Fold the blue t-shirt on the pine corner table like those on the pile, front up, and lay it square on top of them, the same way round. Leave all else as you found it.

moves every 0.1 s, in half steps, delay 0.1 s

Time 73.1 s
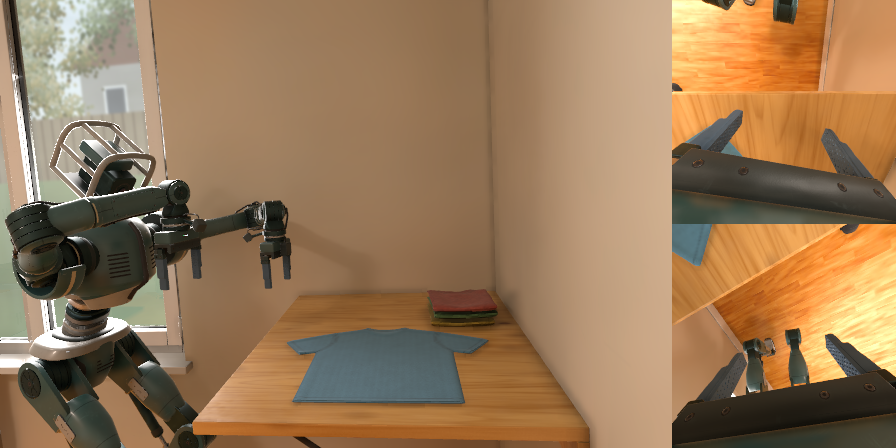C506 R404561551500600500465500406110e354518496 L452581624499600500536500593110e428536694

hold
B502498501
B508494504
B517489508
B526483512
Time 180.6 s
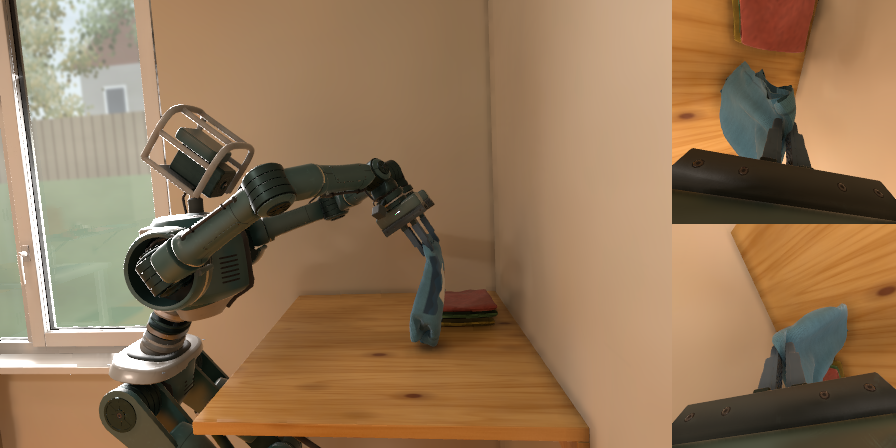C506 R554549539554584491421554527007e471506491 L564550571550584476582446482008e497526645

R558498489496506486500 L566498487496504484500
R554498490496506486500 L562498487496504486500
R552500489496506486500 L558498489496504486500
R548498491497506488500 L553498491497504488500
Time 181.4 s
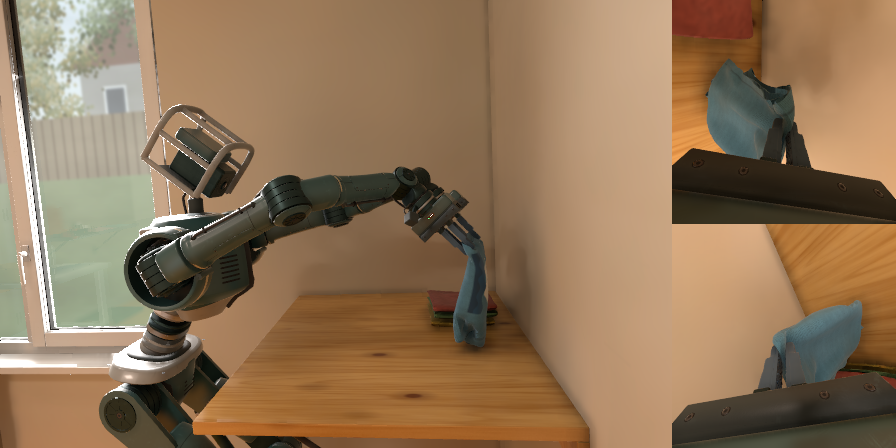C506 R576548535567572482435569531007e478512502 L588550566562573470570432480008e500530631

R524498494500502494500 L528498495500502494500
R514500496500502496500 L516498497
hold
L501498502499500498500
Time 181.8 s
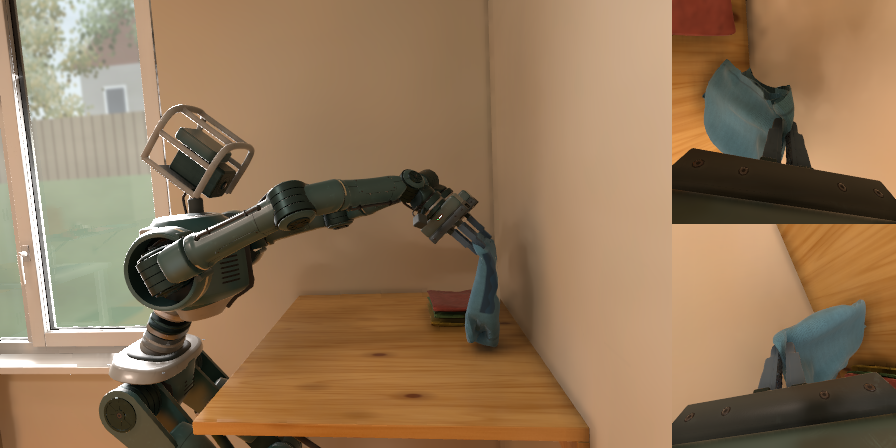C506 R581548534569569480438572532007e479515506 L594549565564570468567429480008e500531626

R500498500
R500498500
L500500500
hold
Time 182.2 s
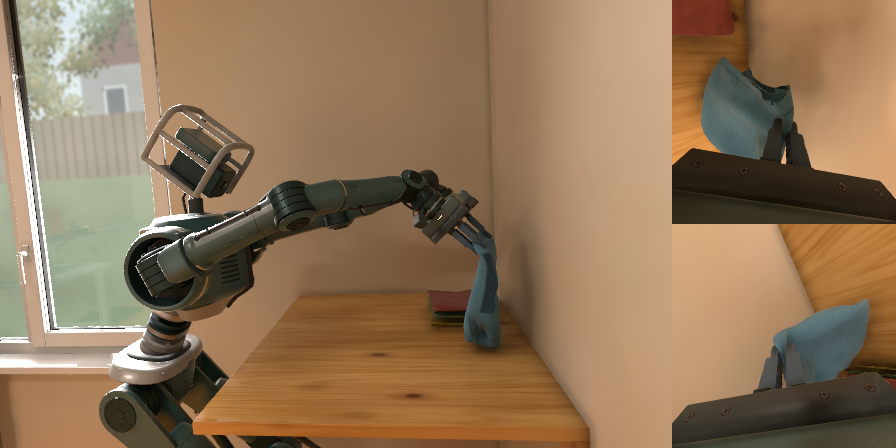C506 R581548534569569480438572532007e479515506 L594549565564569468567429480008e500531626

hold
hold
hold
hold
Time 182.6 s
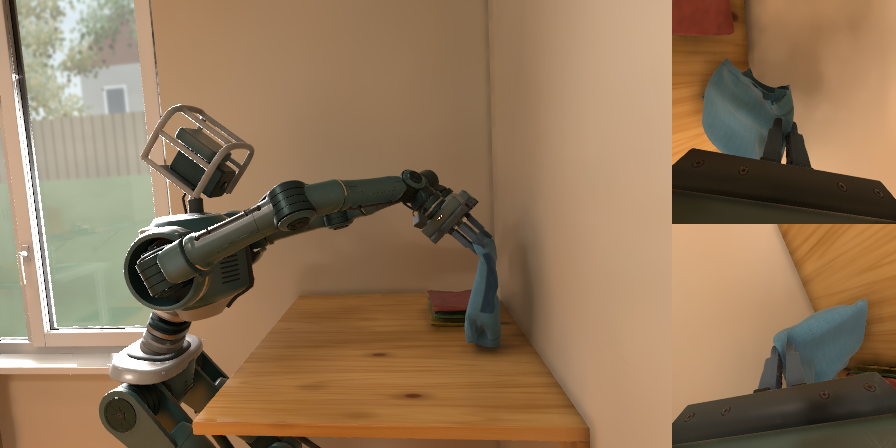C506 R581548534569569480438572532007e479515506 L594549565564569468567429480008e500531626

hold
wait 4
R500498500498502494500 L500498500497498493500
R500498500495502487500 L500498500495498487500e500502535
R498496501491502480500 L499498503492498482500
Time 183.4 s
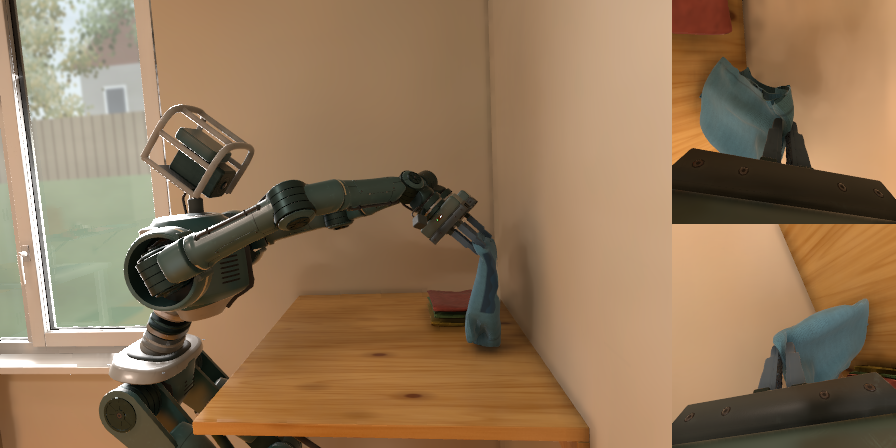C506 R581548534571567478440574531007e479515505 L594549565567567467565426482008e500531627

R498496501490502476500 L498494501492498475500
R499492503489502474500 L498494501490498472500
R498492501487504473500 L498494501488498471500
R498492501488504471500 L496494502488498471500
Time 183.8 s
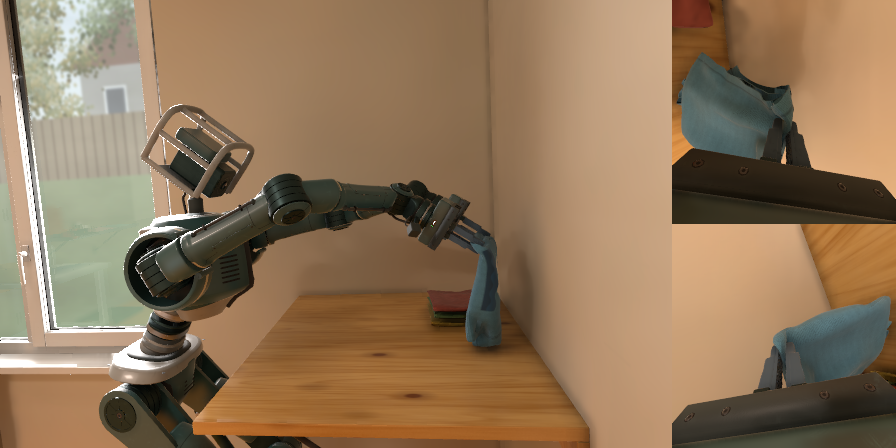C506 R581547535581552473455585526007e477512503 L594548565578551465551415488007e500533637

R496494502488502471500 L496494502489498470500
R494494502488502472500 L496492500489498470500
R497494503489502474500 L496494500489498474500
R497494503491502478500 L496494502491498478500
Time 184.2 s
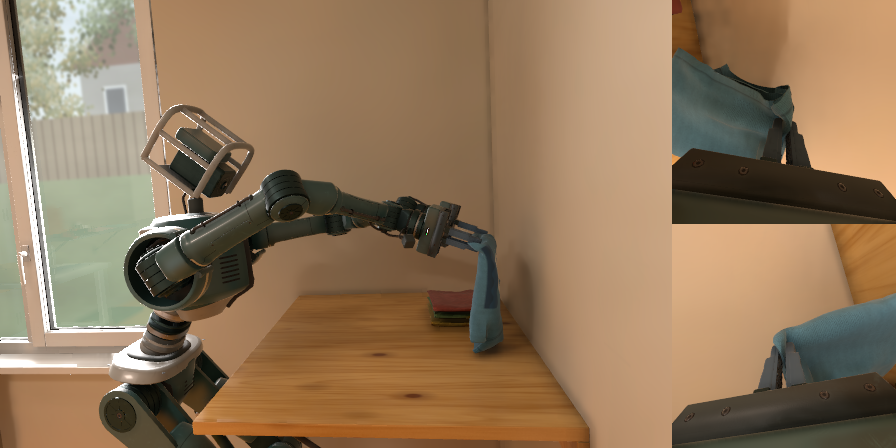C506 R580545535589531467474595519007e477510504 L593547565587531462532405496007e499538645

R496496502493502483500 L498496501493498483500
R497498499496502491500e499496509 L500498500496500491500
hold
hold
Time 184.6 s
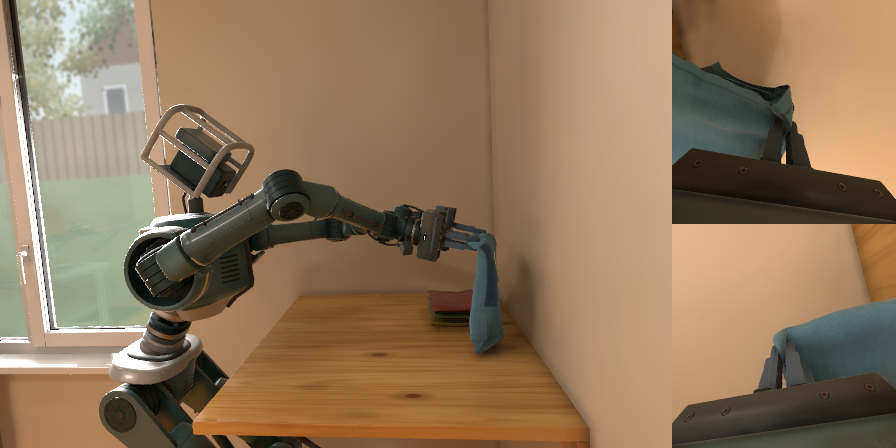C506 R579545535592521465484598515007e477509506 L592546566590521462523403500007e499543647

hold
hold
hold
hold
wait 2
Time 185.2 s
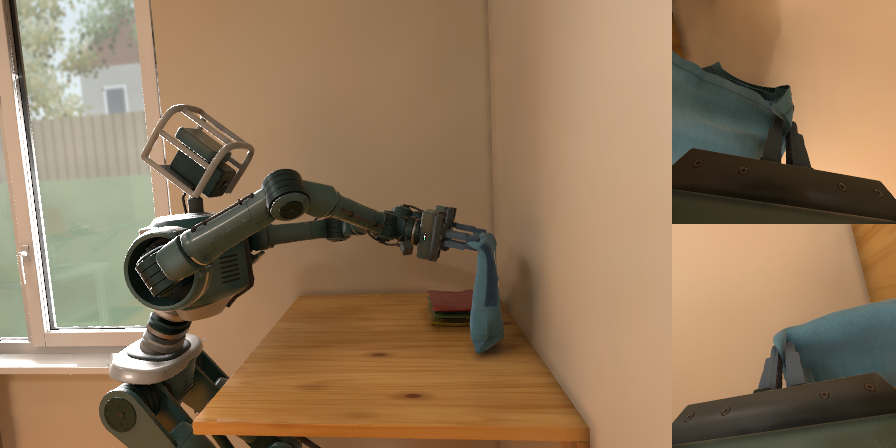C506 R579545535591521465484597515007e477509506 L593546566590521462523403500007e499543647

hold
R496492502501498502500 L489492505501496502500
R493484503502494506500 L480482509502494506500
R489478505501490508500 L472476510501492508500
R485478506502490510500 L469476509502490510500e496466506
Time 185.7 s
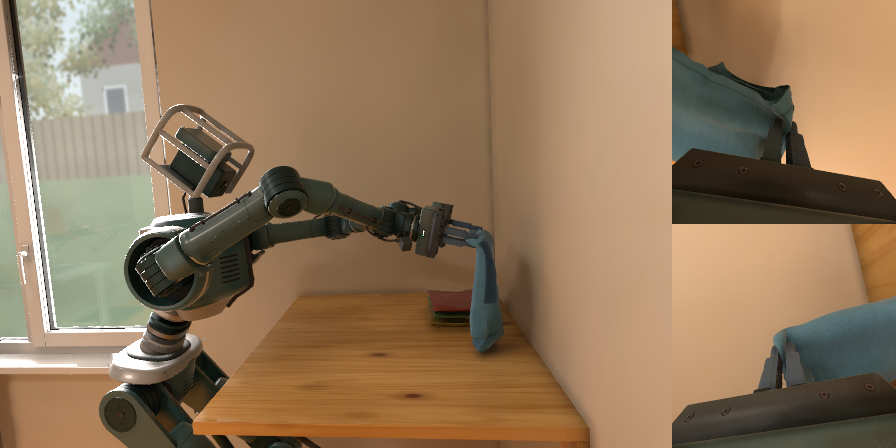C506 R578543536592524468481597516007e476508505 L590544567591524465525403500007e499542648

R482474508503490512500 L466474512503490512500
R479472507504488514500 L461470514504490514500
R475472508504486514500 L456472514504488516500
R470472511504486514500 L452472514504486516500
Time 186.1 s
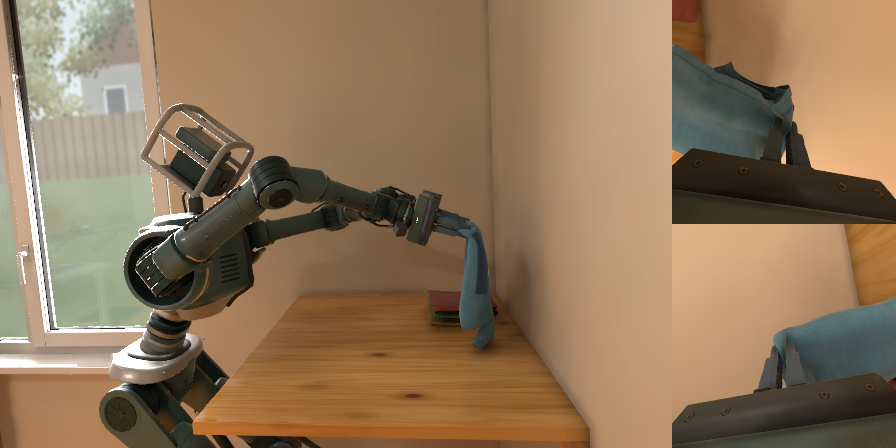C506 R574537537592533477470594515007e472503500 L582538570590533472534406500007e498535650

R465474510504484516500 L448474515504486516500
R461476510505484517500 L442476518505486517500
R454480510506486519500 L437480516504490520500
R449484513504488520500 L432484513503494523500
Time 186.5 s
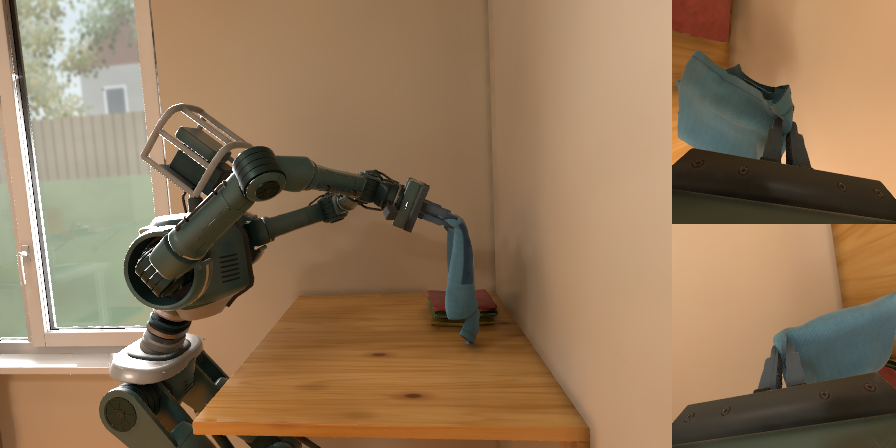C506 R566532539589544488458590514007e466498493 L570533573588544482545411501007e496528651

R440484512505492522500 L427488513504498524500
R429488512504496524500 L420490512504500524500e486470513
R419488513505498526500 L416490512504500524500e484470513
R411490511503498527500e466476486 L411490511504502524500
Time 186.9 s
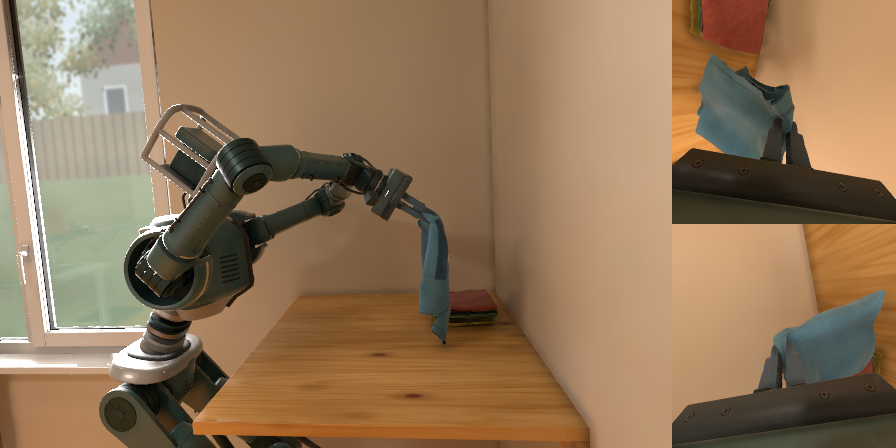C506 R550529542580560495441580515006e459493487 L552530576578561485561421499007e493521654

R405490512503498527500e463476485 L411494509503502527500
R401492513505498528500e467480484 L409496510503502527500
R399496512505500528500 L408498508503502529500
R401498511503498527500 L408500508503502527500
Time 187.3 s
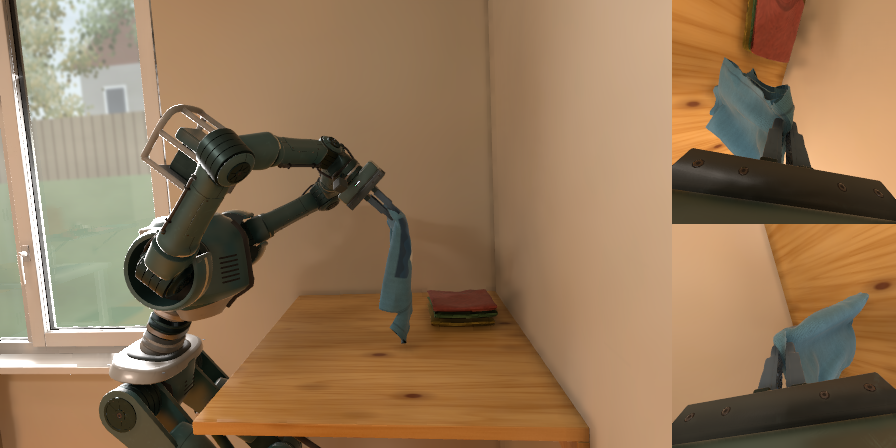C506 R529527545567574498427566516006e452489483 L532529578565575485575434496007e490517656

R403500513503498527500 L409502510504502524500e487478505
R408502513504498524500 L411504511504502524500e478466514
R410504514503500523500 L412504509501502523500e468456518
R412504513503500523500 L414504508501502523500e471464514
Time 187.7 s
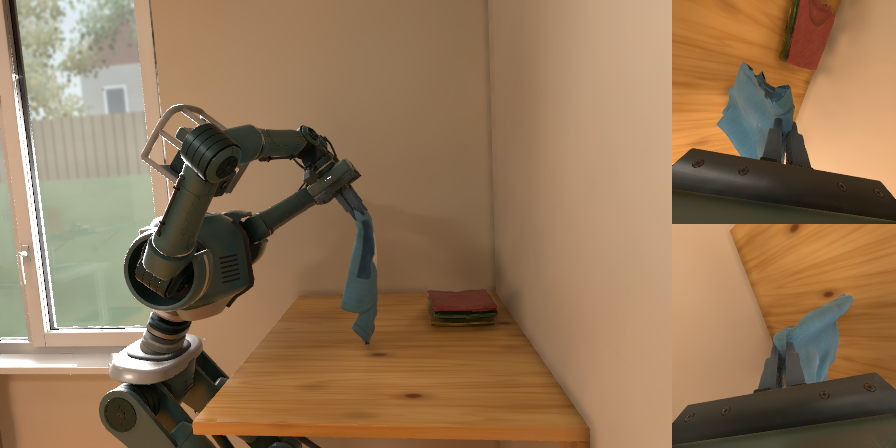C506 R512527547555584501417554515006e448487480 L515529581553584486584446493007e488513657

R414502512503498523500 L417504509502502521500e476472510
R418502511503498523500 L420504510502502521500e474470511
R422502511502500521500 L423502508502502521500e478474509
R427502511503500518500 L426502509501502519500e486484504
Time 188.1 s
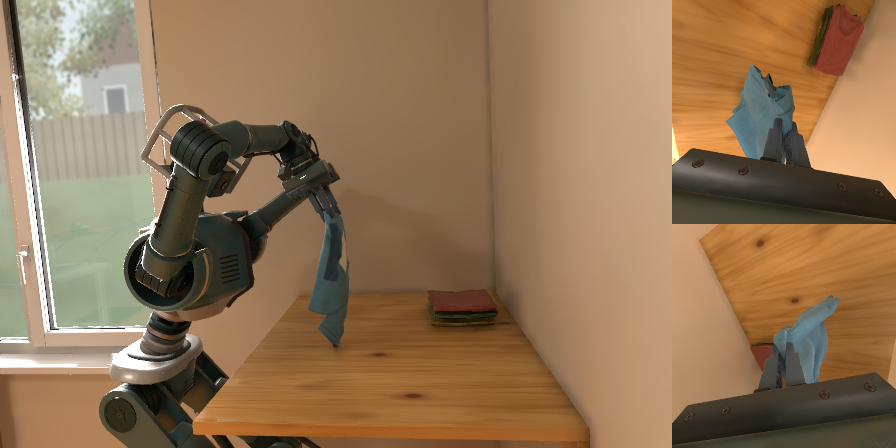C506 R494528549541591503410540515006e443486479 L498530583540591487591459492007e482506660

R430502510503498518500 L430502508503502518500e492490501
R432500509503498516500 L436502507503500516500e492490501
R437500509502498514500 L440502506503500516500
R443500509502498514500 L444500506502502514500
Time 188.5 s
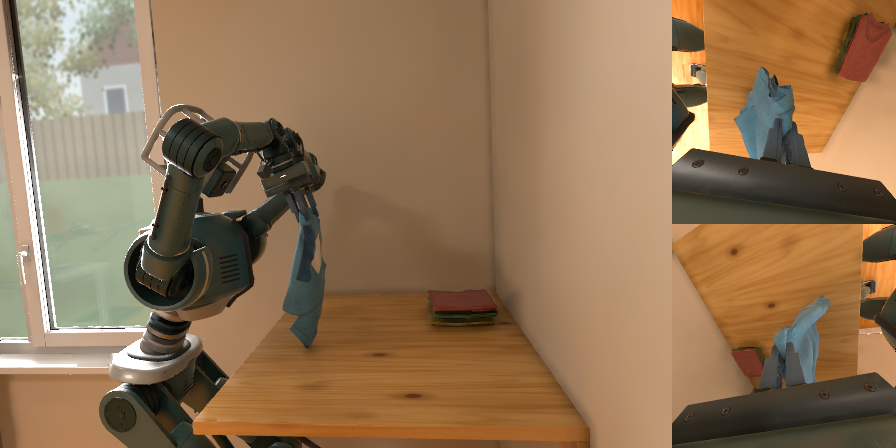C506 R479528552530595505406529515006e440485478 L483530585529595488595470490007e479502661

R449502508502498514500 L450502506501502513500
R455500506501500513500e489496500 L455502506501500513500
R459500506500500511500e489494500 L461500506500500511500
R466500506501500508500e493496499 L467500503501502508500
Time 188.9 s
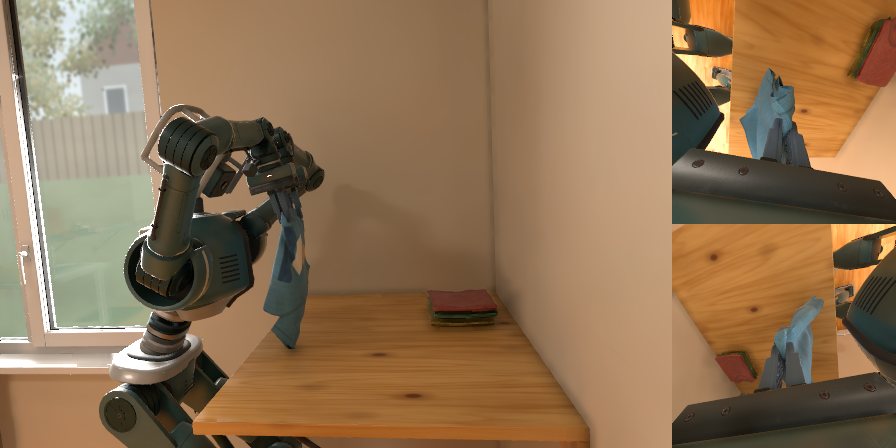C506 R468528553522597505403521515006e439484477 L473530586520597489597479490007e478501661

R482502503e497500499 L481500501
R494500500502500504500e499502498
L500500500499500503500
hold
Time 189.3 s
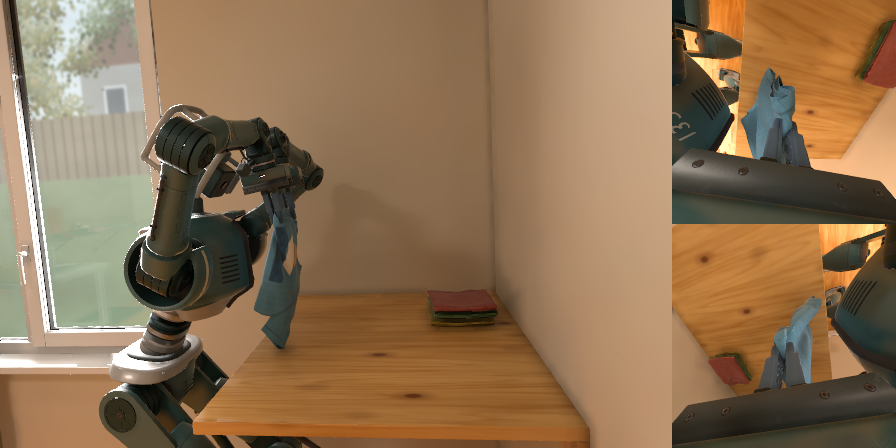C506 R465528554518598506403517515006e437484477 L469530586517598489598481489007e477501661

L500500500501500502500
hold
hold
hold
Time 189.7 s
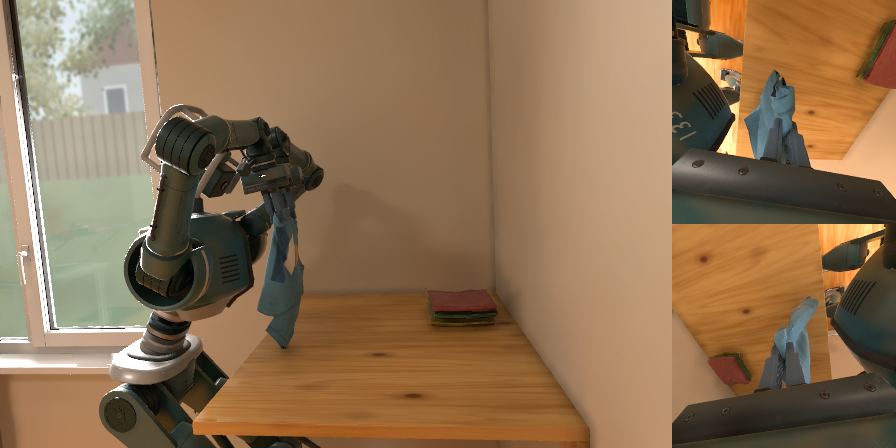C506 R465528553518598506403517515006e437484477 L469530586516598490598482489007e478501661

hold
hold
hold
hold
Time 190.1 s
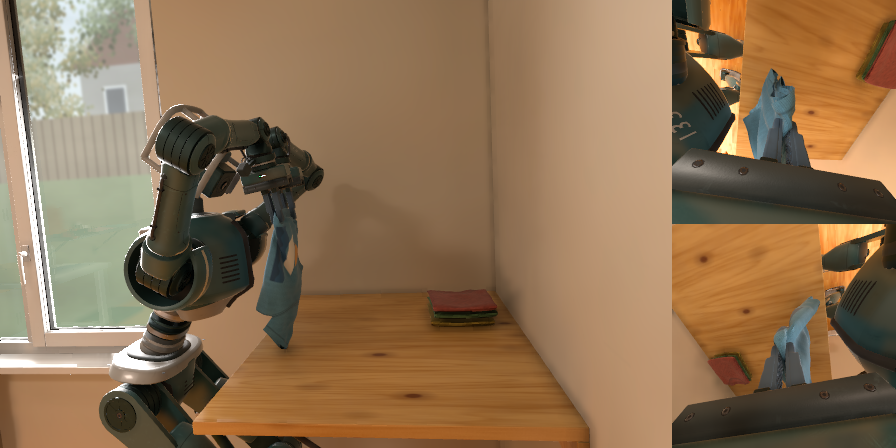C506 R465528554518598506403517515006e438484477 L469530586516598490598482489007e478501661

hold
hold
hold
hold
R504510498 L504508500
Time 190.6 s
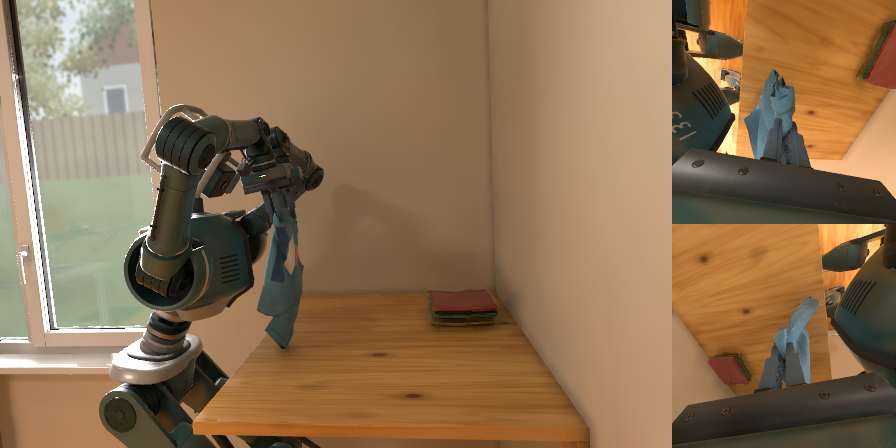C506 R465528554518598506403517515006e438484477 L469530586516598490598482489007e478501661

R510518498 L508518499499500503500
R514524498499498503500 L514524498500500504500
R514526498500498504500 L517524499500500504500
R516530497 L517526499502500504500
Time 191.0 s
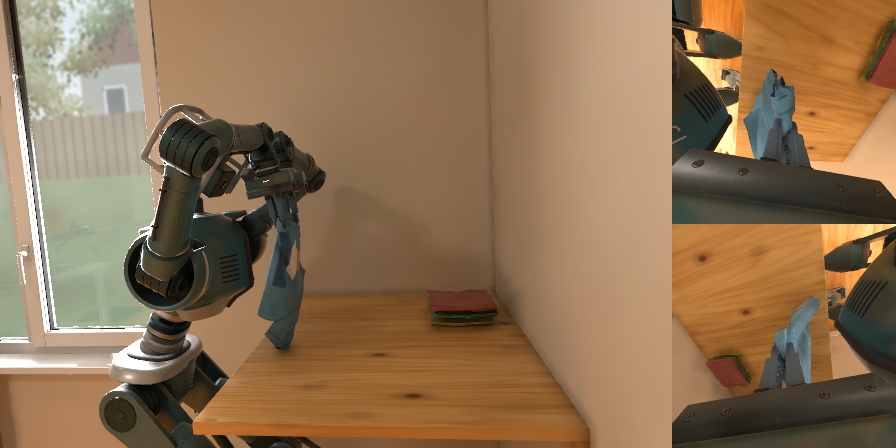C506 R467532553517598506402516514006e439485477 L472534586515598489598484489007e479503661

R518530497501500502500 L519530499502500504500
R521532498502500504500 L523532497500500504500
R524534496500500504500 L525534498500500506500e509520507
R526536495500500504500 L530536498500500506500
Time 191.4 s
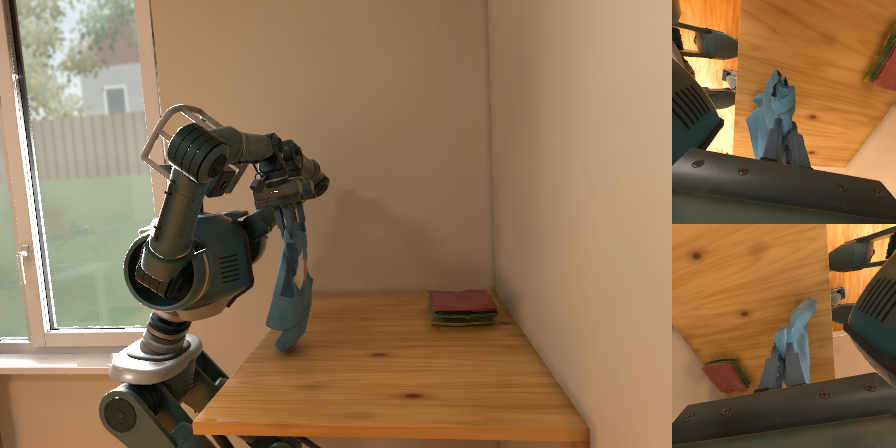C506 R471539553515599507402514514006e443487476 L476540586512599490599487489007e482507662

R529538497500500506500e520512500 L531536496500500506500
R533538495500498506500 L533536495500500506500
R536538493500498506500 L535538496500502506500
R539540494502500506500 L538538497500502506500
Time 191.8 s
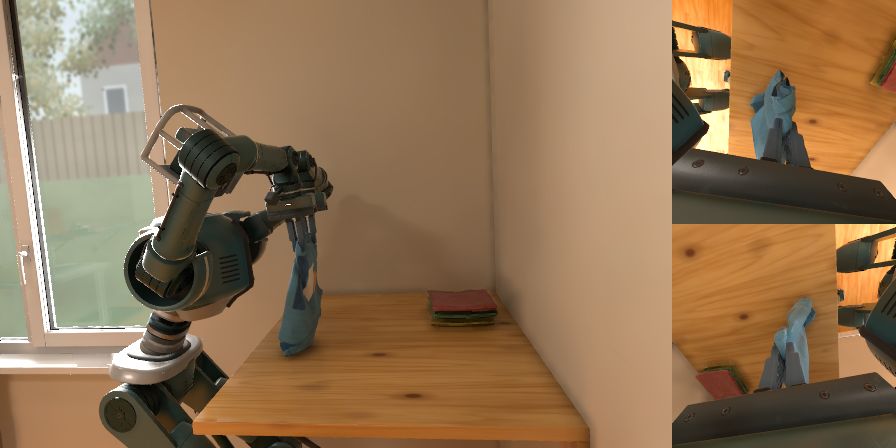C506 R477546552510599507401509513006e448490476 L482548585507599490599492488007e484512663

R542540496502500506500 L542540496500500506500
R543540495500500506500 L543540495500500506500
R544542492500500506500 L543540495500500506500
R547544493500500506500 L545542494500500506500
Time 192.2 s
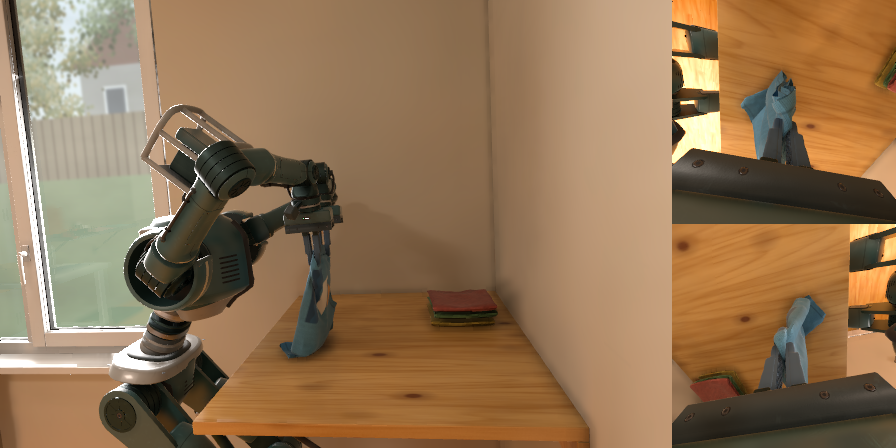C506 R486555551506600508401504513006e454496476 L491557584502600491599497488007e488518662

R547542493501498508500 L547542493501500508500
R547542493501500508500e528524510 L547542493501502508500e512520488
R549544492500500506500 L547542493500502506500
R547544493500500506500 L547542493500500506500
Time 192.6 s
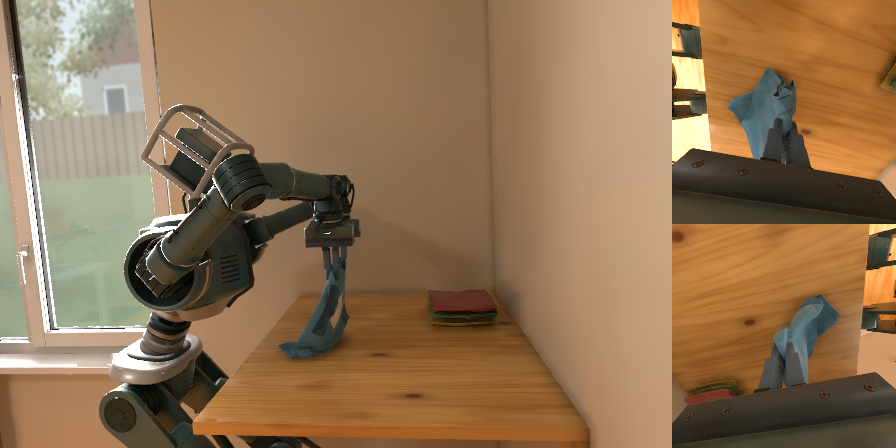C506 R498565549499600509401498513006e462503478 L502567582496600491599503487007e491525660

R547544493500500506500 L548544495501500508500
R547544493500500506500 L548544495502500506500
R547542493500498506500 L545542494502500506500
R546542491500498506500 L543542495500500506500
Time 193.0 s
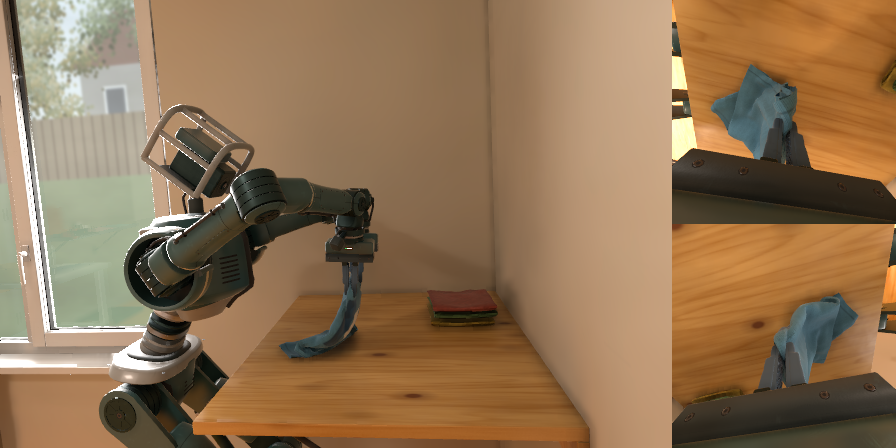C506 R507573548495599509401493512006e467508480 L511575581491599493599508487007e494530657

R544542492500500506500 L543542495500500506500
R543540495500500506500 L543540495500502504500
R543538495502500506500 L543538495500502506500
R541538494502500504500 L542536496500500506500
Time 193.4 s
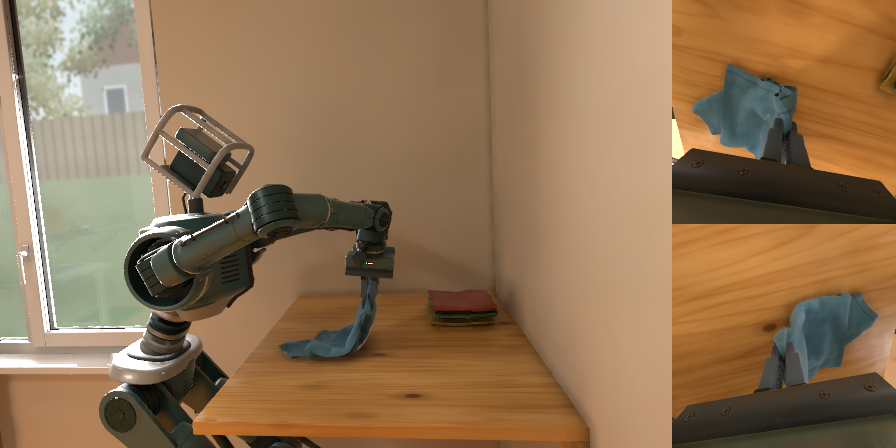C506 R518583547489599510401488512006e475517485 L522585580486599493598513486007e497536651

R540538492500500504500 L540536496502500504500e509510475
R537534495500498504500e520524526 L537534495502500504500
R535532496500500504500 L537532495500500504500
R533530495502500504500 L533532497500500504500
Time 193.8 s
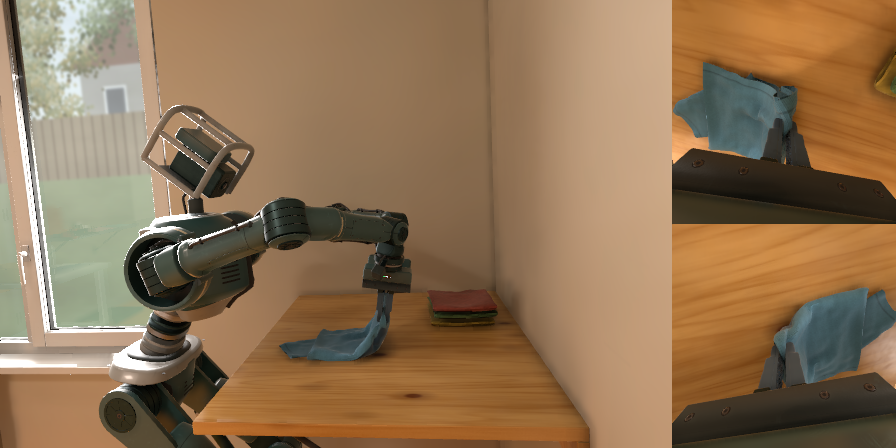C506 R525590546486598510402485511006e478522488 L529591579482598494598517486007e499538647

R530532494500500504500 L531532496502500504500
R528528495500500504500 L529526497502500504500
R527526497 L525526498
R524524496501500502500 L523524499499500503500
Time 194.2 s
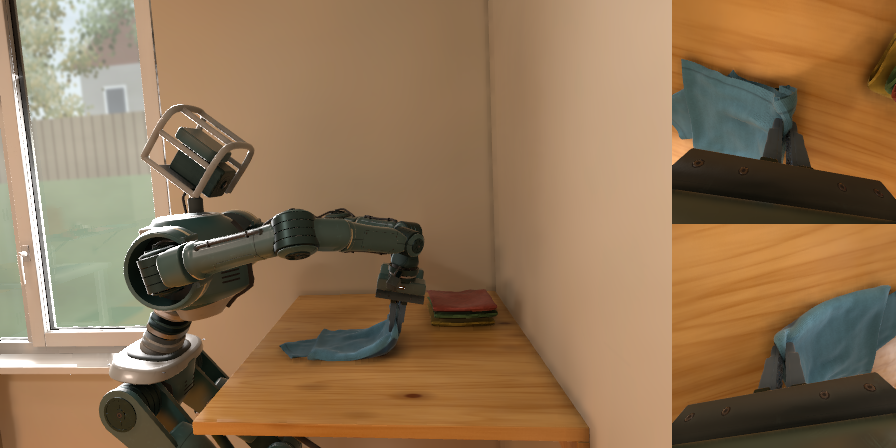C506 R532597545482598511402481511006e482530495 L536599578479598494597520486007e501542640

R520522496 L521522498499500503500
R518520497501500502500 L518518497502500504500
R516516497499500503500 L514516498
R510510498 L508510499
